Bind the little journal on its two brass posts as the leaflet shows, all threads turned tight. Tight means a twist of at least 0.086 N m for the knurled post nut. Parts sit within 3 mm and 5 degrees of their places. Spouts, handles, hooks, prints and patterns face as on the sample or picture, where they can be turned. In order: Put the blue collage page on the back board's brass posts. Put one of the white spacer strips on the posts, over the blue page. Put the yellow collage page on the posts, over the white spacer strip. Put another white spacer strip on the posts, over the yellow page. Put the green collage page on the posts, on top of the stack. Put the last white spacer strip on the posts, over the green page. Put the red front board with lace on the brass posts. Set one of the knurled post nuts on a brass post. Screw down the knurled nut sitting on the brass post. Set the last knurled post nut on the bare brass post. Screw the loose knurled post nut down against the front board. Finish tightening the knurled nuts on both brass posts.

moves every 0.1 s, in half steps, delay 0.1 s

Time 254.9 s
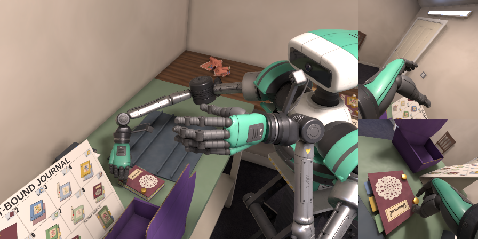C534 R462731492500600499505499400012t515527624i515566625m506543574r490540566l479539560e532662547 L511589391411511545546523586096t515512623i521394624m504394625r487393622l472396602e582669363

R501500502500502500500t500503500
R500500500500504500500t500503500i500495500
R501502502500508500500t500501500i500497499
R501504502500524500500t500505499i501493498m500500499r500500499l500500499
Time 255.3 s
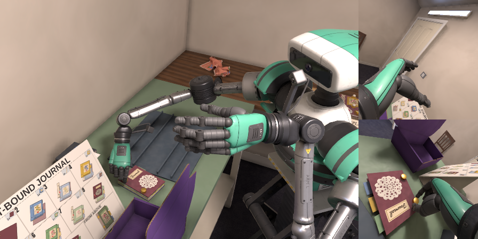C534 R462731492499600499503499400007t515530624i515562626m506543574r490540566l479539560e532662548 L511589391411511545546523586096t515512623i521394624m504394625r487393622l472396602e582669363

R500504504502544499500t501511497i502489496m500500497r500500497l500500497
R501504506502564499500t501512496i502488496
R503504505500576500500t502513496i502487496m500500497r500500497e527476556
R502504504500580500500m500500497r500500497l501501498
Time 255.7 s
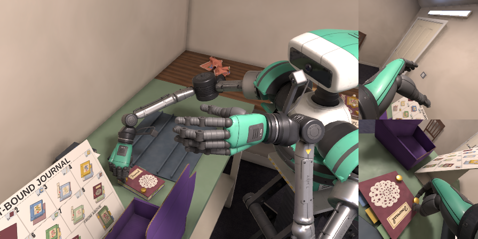C534 R462732492499600501481500402006t514531624i516561625m506543572r490540564l479540558e536661555 L511589391411511545546523586096t515512623i521394624m504394625r487393622l472396602e582669363

R503502501499576498500t503511497m500500497l501501498
R504504498499570498500m500500497r500500497l501501498e513494520
R504504498500570500500m500500497r500500497l500500498e514520511
R504504498502578499500e516542501
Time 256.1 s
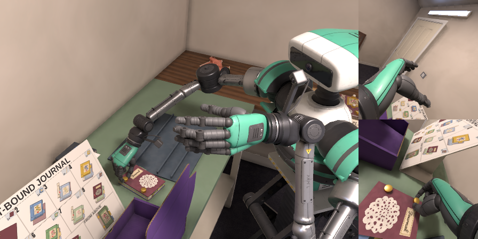C534 R462732492500600500429501430005t514532624i515561625m507543568r490540561l479541555e539656562 L511589391411511545546523586096t515512623i521394624m504394625r487393622l472396602e582669363

R504502498500588500500m500500497r500501497l500500498
R501504497500598500500
R498502496502604499500
R498504496502608499500m500501498r499501499l500501499
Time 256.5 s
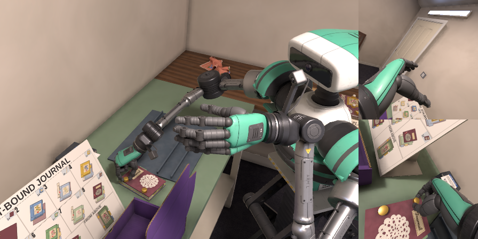C534 R463732492501600500401501483005t514532624i515561625m507544565r490541557l479541552e540664561 L511589391411511545546523586096t515512623i521394624m504394625r487393622l472396602e582669363

R495504496502606499500
R495502498502588499500
R496502500502566499500t503512497i502488496r500502499e478512439
R496502502502538499500
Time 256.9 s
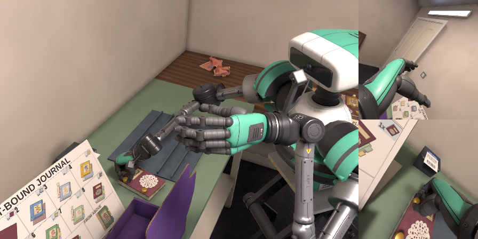C534 R462732492501600499414501552006t514531624i516560625m507545563r490541557l478542552e535671547 L511589391411511544546523586096t515512623i521394624m504394625r487393622l472396602e582669363

R498502501502516499500
hold
hold
Rt503510497i501491497
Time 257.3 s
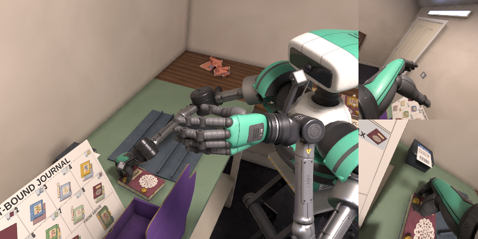C534 R461732492500600499424501566007t514530624i516560625m507545563r490543556l478542551e534671542 L511589391411511545546523586096t515512623i521394624m504394625r487393622l472396602e582669363

R500500500502498499500t501504499i500497499
R500494500502494499500t500499500i500501500
R500488500501488497500t500499500i500501500
R502490499499472498500t500498500i500501500
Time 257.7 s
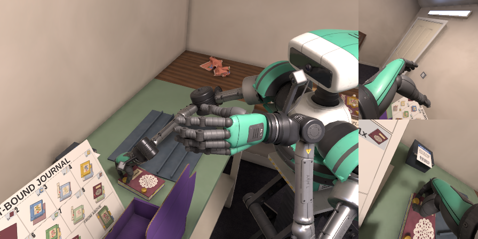C534 R461731492500600500423500564008t515530624i515561625m507545563r490543556l478542551e534671542 L511589391411511545546523586096t515512623i521394624m504394625r487393622l472396602e582669363

R504492500500454500500t500498500i500502500
R509498500500428500500t500496500i500505500m500500502r500499502l500499501
R507500501500406500500t500498500e527472574
R505500502500396500500m500499505r500498504l500499502
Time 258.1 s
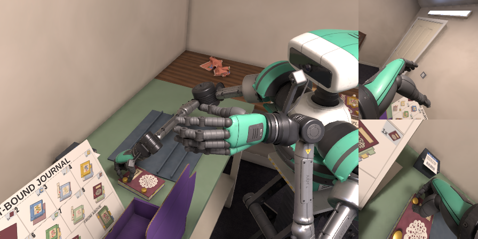C534 R462730491501600500407501537012t514527624i516564625m507545563r490543556l478541552e536669551 L511589391411511545546523586096t515512623i521394624m504394625r487393622l472396602e582669363

R502498504498394501500i499502500
R501498502498402501500m500499505r500499504e517466541
R499498503498412501500m500500502r500500502l500500502
R499498503498418501500m500500502r500500502l500500502
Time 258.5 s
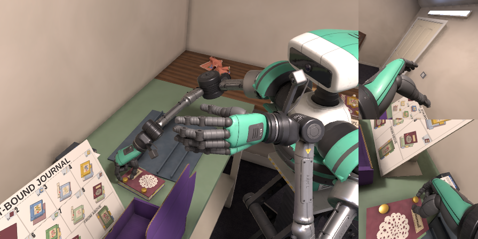C534 R463730492501600501406501465015t514526624i515568625m507543568r490541560l478540554e541662562 L511589391411511545546523586096t515512623i521394624m504394625r487393622l472396602e582669363

R497498504498422501500m500500502r500500502l500500503
R496498502498424501500
R497498499498420501500m499500502r500500502
R497500499498414501500m499500502r500500502l501500501
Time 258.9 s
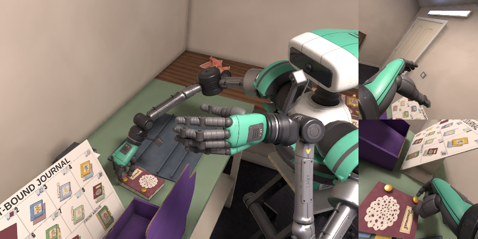C534 R463730493500600501439501420015t514526624i515568625m507543571r490541563l478540557e540660562 L511589391411511545546523586096t515512623i521394624m504394625r487393622l472396602e582669363

R498500496498416501500m500500502r500500502l501500501
R500504496498428501500m500500502
R502506495500446500500l500500501e471500445
R501504497500470500500m500501502l500499501
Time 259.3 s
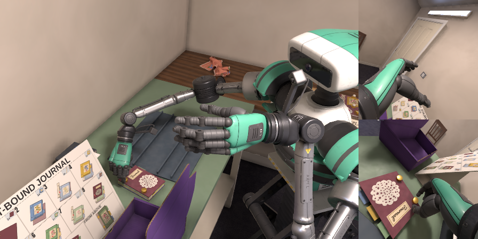C534 R462730492499600500486500401014t514526624i515568625m506543572r490541565l479540558e535664551 L511589391411511544546523586096t515512623i521394624m504394625r487393622l472396602e582669363

R499500498m500501501
hold
R500500500501500502500r500500501l500500501
hold
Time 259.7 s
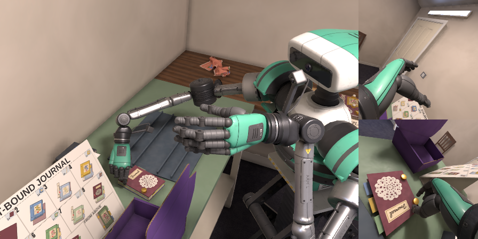C534 R462731492500600499505500400015t514526624i515568625m506543574r490541565l478539559e532663547 L511589391411511545546523586096t515512623i521394624m504394625r487393622l472396602e582669363

hold
R501498502t501503500i501496500
R499498503t501504500i501495500
Rt500504500i500495500
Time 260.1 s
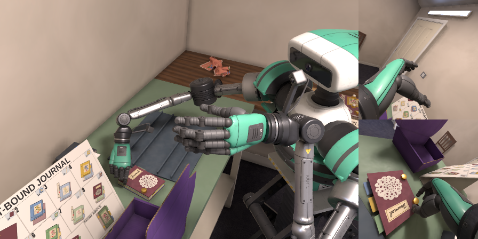C534 R462731492499600500505500400013t515527624i515566625m506543574r490541566l478540559e532663547 L511589391411511545546523586096t515512623i521394624m504394625r487393622l472396602e582669363

R500500500t500504500i500495500
R500500500500502500500t500503500i500495500
Rt500503500i500500499
R501502502500504500500i501495498r500500499
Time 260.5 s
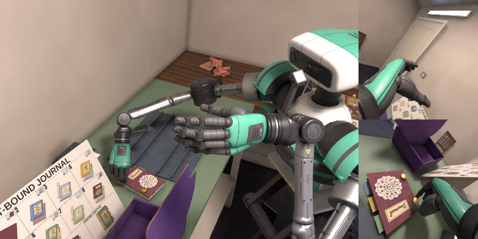C534 R462731492499600500504500400007t515531624i515562626m506544574r490541566l478540560e532663547 L511589391411511545546523586096t515512623i521394624m504394625r487393622l472396602e582669363

R501502502500510500500t501508498i502490497m500500497r500500497l501500498
R501504502500526500500t501511496i502486496
R500504504502544499500m500500497r500500497l501500497
R501504506502562499500t502512496m500500497r500500497
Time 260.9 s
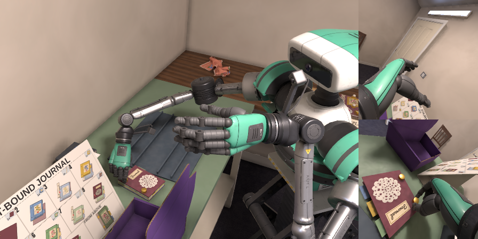C534 R462732492499600500492500400006t515532624i516561625m506544572r490541564l479540558e534664550 L511589391411511545546523586096t515512623i521394624m504394625r487393622l472396602e582669363

R502504508500576500500i502487496m500500497r500500497l501500498
R503504505500580500500m500500497r500500497l500500498
R504504503499578498500m500500497r500500497l500500498
R504504498499574498500e513494520
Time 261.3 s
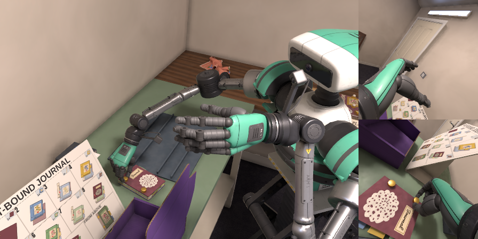C534 R462732493500600501443501418005t515532624i516561625m507544568r490540560l479540555e539661560 L511589391411511545546523586096t515512623i521394624m504394625r487393622l472396602e582669363

R505506497500576500500t502511497m500500497r500501497l500501498e518524509
R505506497500586500500e518546495
R504504498500594500500t503511497m500500497l500501498
R501504497500602500500
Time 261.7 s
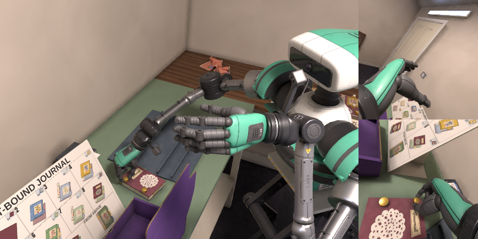C534 R463732492500600500407500462005t514532623i516561625m507544565r490541557l479541553e543664563 L511589391411511545546523586096t515512623i521394624m504394625r487393622l472396602e582669363

R499504498502606499500m500501498r499501499l500501499
R496506497502608499500
R496506497502602499500
R497504499502584499500
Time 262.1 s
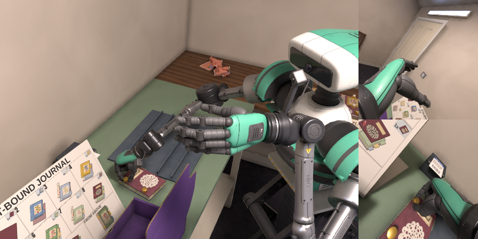C534 R462732492500600499406500535006t514531624i516560625m507545563r490542557l478542552e540672553 L511589391411511545546523586096t515512623i521394624m504394625r487393622l472396602e582669363

R497504499502558499500
R497504499502530499500
hold
Rt505513497i502489497r500501499l500500499
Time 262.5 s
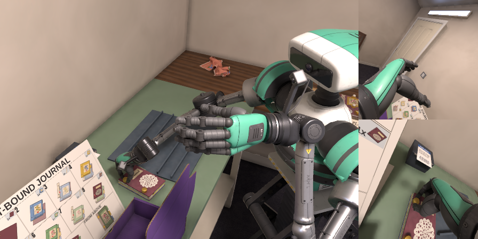C534 R461731492500600500424500565007t514531624i516560625m507545563r490542556l478542551e537676541 L511589391411511544546523586096t515512623i521394624m504394625r487393622l472396602e582669363

hold
Rt503508498i501493498e496494500
R500504500t500502499i500498499r500500501l500500501
R498500501499498498500t499499500i499501500r500499501
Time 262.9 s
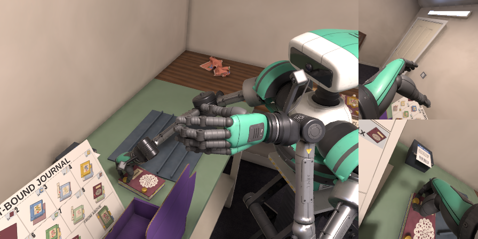C534 R462731492499600500424500565007t514531624i516560625m507545563r490543556l478542551e536676541 L511589391411511545546523586096t515512623i521394624m504394625r487393622l472396602e582669363

R500494500499494498500t499499500i499501500
R502490499502486499500t500498500i500502500
R504492498502470499500t500498500i500503500
R504496498500448500500t500497500i500503500
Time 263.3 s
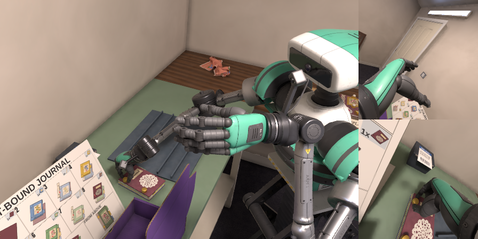C534 R462730492500600500420500559010t513528624i516562625m507545563r490542557l478542552e536675543 L511589391411511545546523586096t515512623i521394624m504394625r487393622l472396602e582669363

R505500502500422500500t501498500i500504500m500499503r500500502l501499502
R506500503500404500500m500500504r500500504l501499503
R506498503500396500500m500500507r500499503l501498505e526462572
R502498504500396500500t501500500i500501500m500500506r500499506l500499503
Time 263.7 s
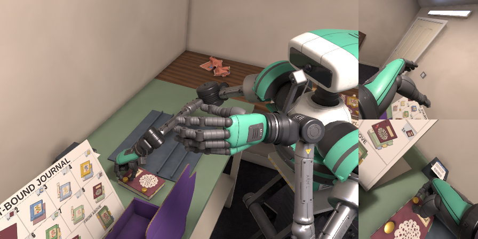C534 R463730492501600501401501515014t514526624i516566625m507544565r490542559l478541553e540672555 L511589391411511545546523586096t515512623i521394624m504394625r487393622l472396602e582669363

R499498503498402501500m499501504r500499505l500500503
R499498503497410499500m499500502l500500502e500468522
R499498503498416501500m500500502
R497496504498420501500i499500500r500500501
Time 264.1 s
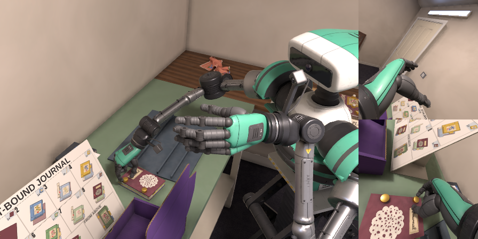C534 R463730492501600501419501442015t515526624i516568625m506545571r490541565l478540558e543664563 L511589391411511545546523586096t515512623i521394624m504394625r487393622l472396602e582669363

R497498504498420501500l501500501
R497498499498416501500m500499501
R498498496500410500500
R497500495500418500500m500499501l500499501
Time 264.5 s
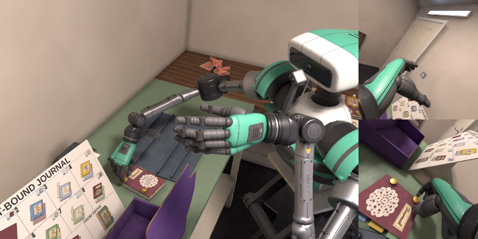C534 R463730493500600501464501407015t515526624i515568625m507544573r490541566l479540559e540664559 L511589391411511544546523586096t515512623i521394624m504394625r487393622l472396602e582669363

R499506494498432501500m500500501
R502506495498458501500
R502502499500482500500
R501500502
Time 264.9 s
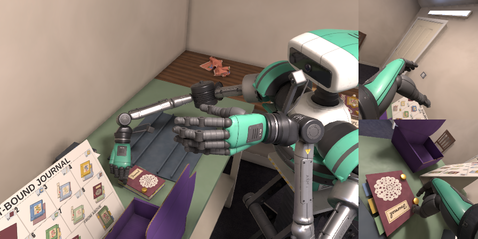C534 R462731492500600500504500400015t515526624i515568625m507543573r490540566l478539560e534666547 L511589391411511544546523586096t515512623i521394624m504394625r487393622l472396602e582669363

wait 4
R500500500
hold
hold
R500498500i500499500
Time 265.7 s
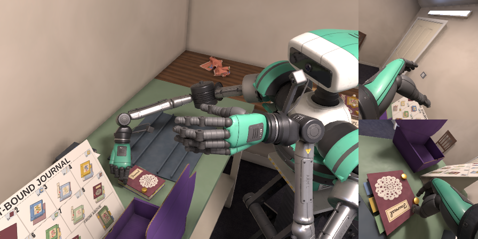C534 R462731492500600500505500400015t515526624i515568625m507543574r490540566l478539560e533666546 L511589391411511545546523586096t515512623i521394624m504394625r487393622l472396602e582669363

R500496500t500504500i500495500
hold
Rt500504500i500495500
R500500500501502502500t500504500i501495500
Ri501495500
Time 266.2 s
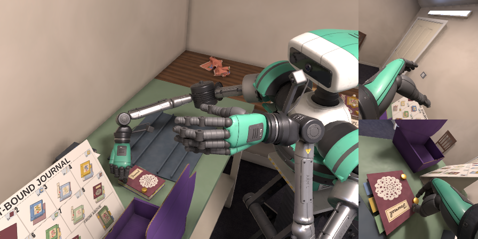C534 R462731492500600500505500400009t515530624i515563625m507543574r490540566l478539560e533666547 L511589391411511545546523586096t515512623i521394624m504394625r487393622l472396602e582669363

R501502502500504500500t500500499i500498500
R499502503500510500500t501505499i501494498r500500499l501500499
R499504503500526500500t501510497i501490496m500500497r500500497l501500497
R500504504500544500500t501512497i502487496e520496544
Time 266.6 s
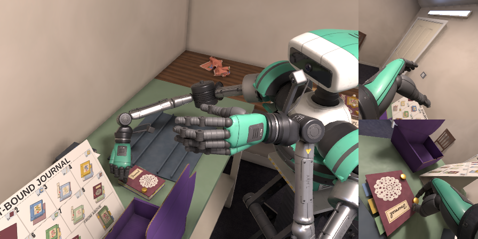C534 R462731492499600500501500400007t515530624i515562626m507544574r490540566l478539559e534666548 L511589391411511545546523586096t515512623i521394624m504394625r487393622l472396602e582669363

R503504505500564500500i502488496m500500497r500500497l501501497
R503504505500580500500t501512497m500500497r500500497l501501497
R504506503499586498500m500500497
R503506501499584498500i502487496m500500497r500500497l500500498e522496534
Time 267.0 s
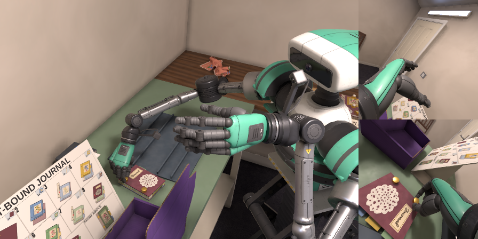C534 R462731493499600501460501408006t514532624i516561625m507544570r490540562l479540556e539665558 L511589391411511545546523586096t515512623i521394624m504394625r487393622l472396602e582669363

R504506498500582500500t503510497m500500497l500500498e523520518
R505506497500586500500m500500497r500501497l500500498e526552498
R504506498500596500500e522566477
R502506499500604500500t504511497m500500497r500501498l500501499
